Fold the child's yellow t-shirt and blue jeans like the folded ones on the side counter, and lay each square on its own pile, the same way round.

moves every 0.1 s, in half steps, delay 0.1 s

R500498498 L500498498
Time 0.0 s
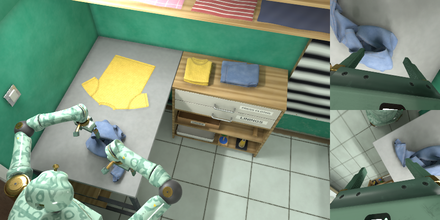C558 R443824363500600499412501548110e500767318 L386844425500600500412500548110e317800407

R512486495504506494500 L498480498504500498500
R531466485511516486500 L498452496510500494500
R541452478513522483500 L496432492512500493500
R543448476515524481500 L496426490512500493500
R545448478515524481500 L496428492512500493500
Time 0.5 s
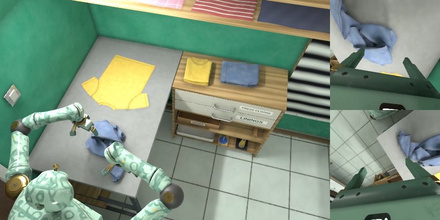C558 R452815359512599508421505561110e501760310 L386831424505599509412500548110e314794407

R545448478513524481500 L498430492512500493500
R547446478513524481500 L498428492514500495500
R547446476515526481500 L496428492514500495500
R545448476515524481500 L496430492512500493500
R545448476513524481500 L496428492512500493500e494472494
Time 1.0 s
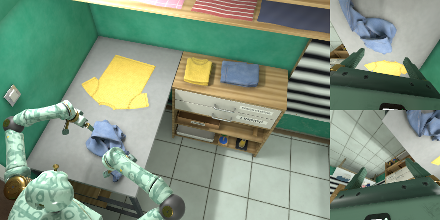C558 R464801353532593516438508578110e501750297 L385812422511597521412500548110e312783405

R543446476513524481500 L498428492512500493500
R545446476513524481500 L498428492512502493500
R545446476513524479500 L496428492514500493500
R545446476515524479500 L496426494514500493500
R543446476515524481500e488478461 L498428494512500493500
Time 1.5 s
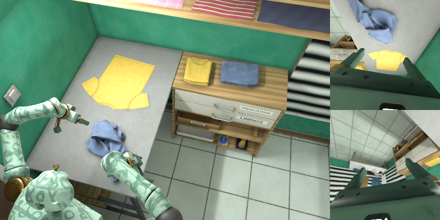C558 R477786347552583518459507591110e498742284 L385792420518592533412500548110e310774402

R545446474515524481500e491486468 L498428492512500493500
R545446474513524481500 L498428492514500495500
R543446474513524481500 L498428492514500495500
R531458481511518484500 L496446494510500494500
R514480491 L498476496
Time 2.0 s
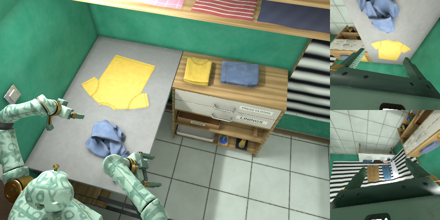C558 R488773340568572514480500598110e494737275 L384774418524587544412500548110e310765399

R502496500500502498500
hold
hold
R508512500498492502500 L504510490498502500500
R522532503496478506500e543540490 L513530481498506502500
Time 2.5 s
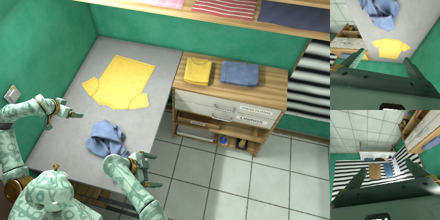C558 R489773340568571515478501598110e495738274 L384774417524587543413500548110e311765399

R532544507494470508500e559562489 L521542475496506502500e511522513
R534546508494470508500e557566485 L523546473496506502500
R530546505492470510500 L521546473496508504500
R528544505492468510500e543566478 L519544473496508504500
R530546505494470508500e541570478 L521544471496506502500
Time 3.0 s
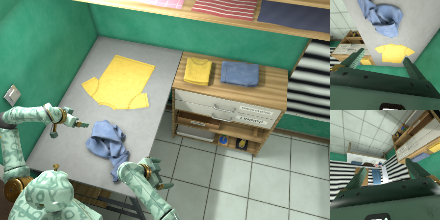C558 R498787343554579529448504586110e509755270 L391788410524589538416499555110e314770402

R532548505494470508500 L523546471496506502500
R530546505494468510500 L521546473496508502500
R530546505494468510500 L519546473496508502500
R530546505492470508500 L521544473496508502500
R530546505492470508500 L521544473496506504500
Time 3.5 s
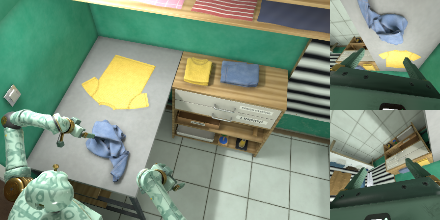C558 R506799344539584536427504569110e515771262 L396799403525591534420500560110e318775405

R530546503494470510500 L519546473496506504500
R530544503494470510500 L521546471496508502500
R528544503494470508500 L521544471496508502500e528528511
R528544503494468508500 L521544473496508502500e528530511
R522534503494476506500 L515532481496504502500e522520507
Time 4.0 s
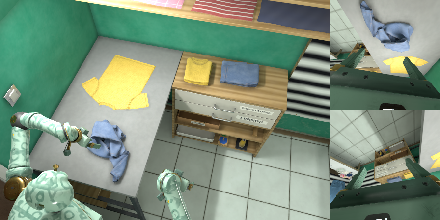C558 R514812345520590539410501544110e517781255 L402812396525592529424500565110e325781408

R510514500498490504500 L506514490
hold
hold
hold
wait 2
B500496501
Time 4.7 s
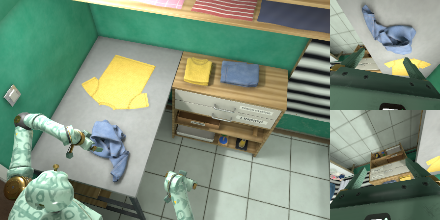C558 R515814346517590539408500540110e517782255 L403814395524593528424500565110e327782408

B500490501
B500484502
B501478503
R500500498 B501471504
B501466505
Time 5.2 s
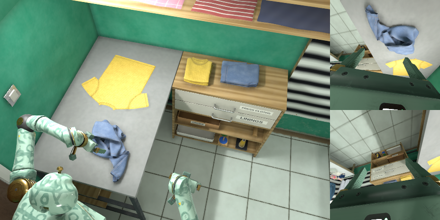C558 R522813343517590539408500540110e526782252 L409814391524593528424500564110e334782403

B501460505
B501456506
B502452507
B502448507
B502445507
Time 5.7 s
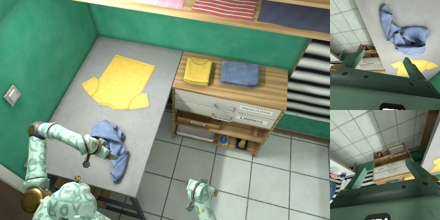C558 R541813336516590540407500538110e549782244 L428814382524593529422500563110e354782391

B501443508
B502441508
B502440508
B502440508
B502440508
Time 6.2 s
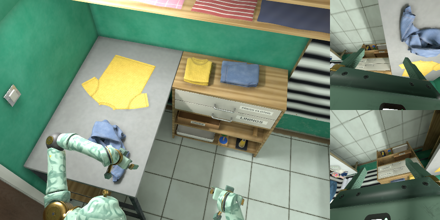C558 R568814326515590540406500535110e579782235 L454814369523593530420500560110e379782376

B502442508
B501444508
B501446507
B501449506
B502453506
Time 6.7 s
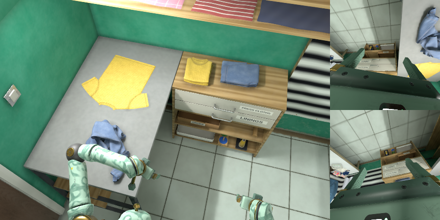C558 R594814318514590541405500532110e607782227 L479814357522593530419500558110e403782362

B502459506
B501463505
B500468504
B501474504
B501481503
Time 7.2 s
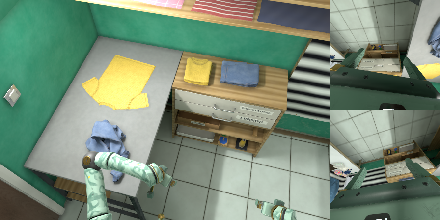C558 R612814312513590541405500530110e625782223 L496814349521593531417500556110e419782354

B500487502
B500494501
B501498500
B503499500
B505497501
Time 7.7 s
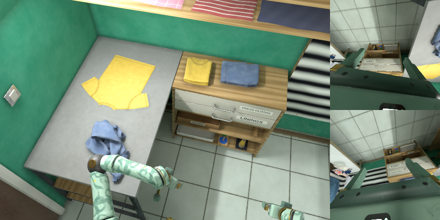C558 R616813312513590541405500530110e629782222 L500814348521593531417500556110e422782353

B507495502
B510493503
B513492503
B515491504
B517490505
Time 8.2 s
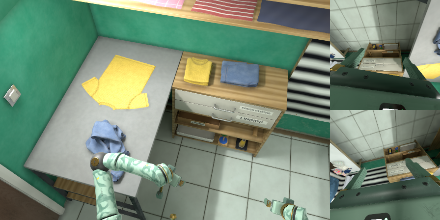C558 R621814317512590541404500529110e634782228 L504814352521593531417500555110e427782356

B519488505
B521487505
B522486506
B523485506
B525484506
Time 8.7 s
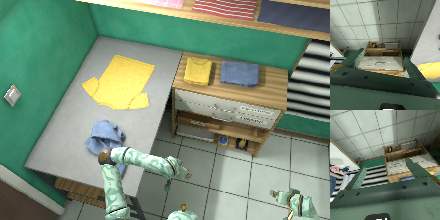C558 R629814327511590541404500527110e646782239 L512814360520593531416500554110e435782363

B526483507
B527483507
R500500500 B528483507
B528483507
B528483507
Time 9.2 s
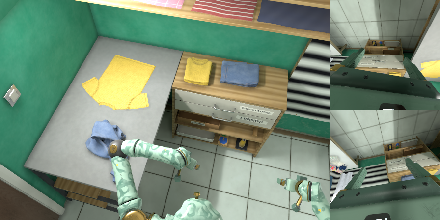C558 R641814341510590542403500524110e659782253 L523814371519593532414500551110e446782372

B528483507
B527483507
B526483507
B525484507
B525485506
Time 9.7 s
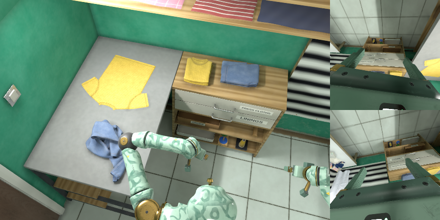C558 R652814355509590542402500522110e673782268 L533814382518593532413500549110e456782381

B523485506
B522486506
B520487505
B518489504
B516490504
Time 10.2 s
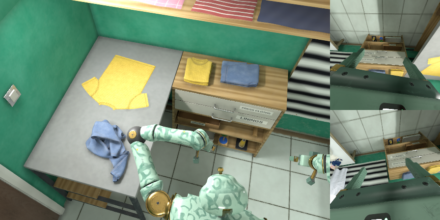C558 R661814367508590542402500520110e683782280 L542814391518593533412500547110e464782388

B514492504
B512493503
B509494502
B506495502
B504497501
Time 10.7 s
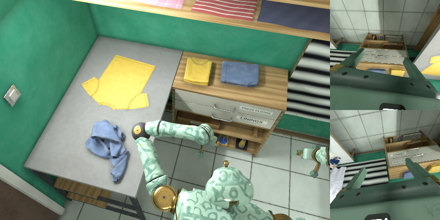C558 R666814374508590542402500519110e688782286 L546814396517593533411500546110e468782392

hold
B501500500
B502500500
B504500500
B505500500
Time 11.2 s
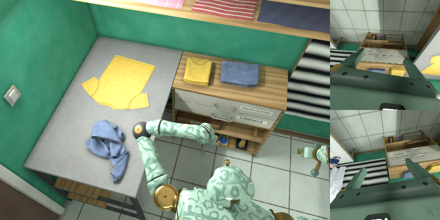C558 R666814375508590542402500518110e689782287 L546814397517593533411500546110e469782393

B506500500
B507501500
B508501500
B510500500
B511500500
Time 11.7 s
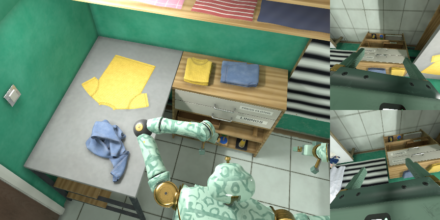C558 R667814378508590542402500518110e690782291 L547814401517593533411500546110e470782397

B512501500
B514501500
B515500500
B516500500
B517501500
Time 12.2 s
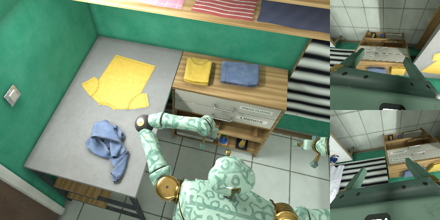C558 R669814386508590542402500518110e692782299 L549814408517593533411500546110e472782404

B518501500
B519501500
B520501500
B521501500
B522500500
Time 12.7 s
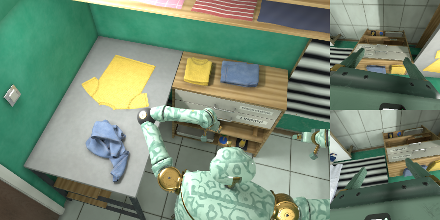C558 R671814396508590542402500518110e694782309 L551814418517593533411500546110e474782415

B523500500
B524501500
B524501500
B525501500
B526501500
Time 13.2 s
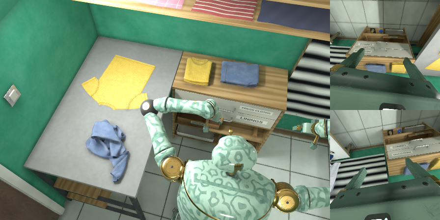C558 R674814408508590542402500518110e697782322 L554814431517593533411500546110e477782428

B526501500
B527501500
B527501500
B528501500
B528501500
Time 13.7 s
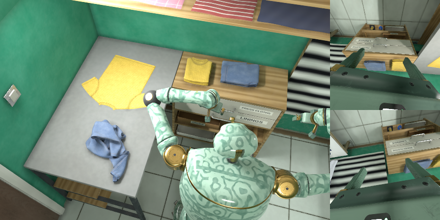C558 R678814422508590542402500518110e701782336 L558814445517593533411500546110e480782442

B528501500
B529501500
B529501500
B529501501
B529501501
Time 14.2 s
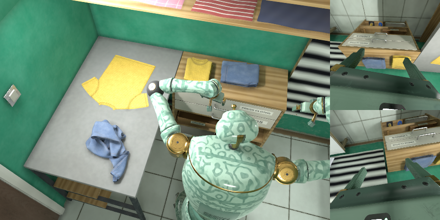C558 R681814438508590542402500518110e704782352 L562814460517593533411500546110e484782457

B529501500
B529501499
B529501500
B528502500
B528502500
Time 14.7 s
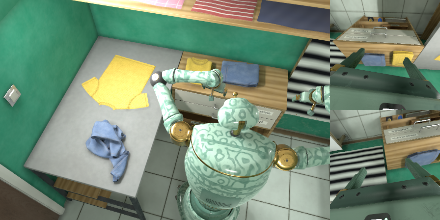C558 R685814453508590542402500518110e708782367 L565814476517593533411500546110e488782473

B528501500
B528500500
B527501500
B526501500
B526501500
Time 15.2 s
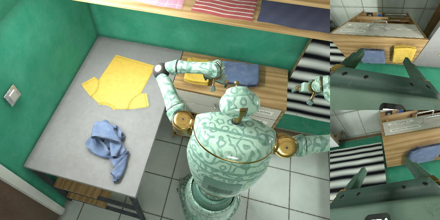C558 R689814468508590542402500518110e711782381 L569814490517593533411500546110e491782487

B525501500
B524501500
B524501500
B523501500
B522501500
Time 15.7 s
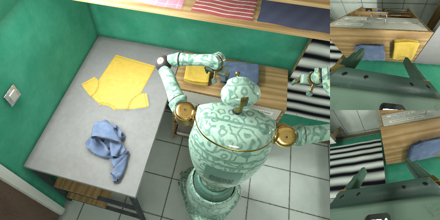C558 R692814481508590542402500518110e714782394 L572814503517593533411500546110e494782500

B522501500
B521501500
B519500500
B518500500
B517501500
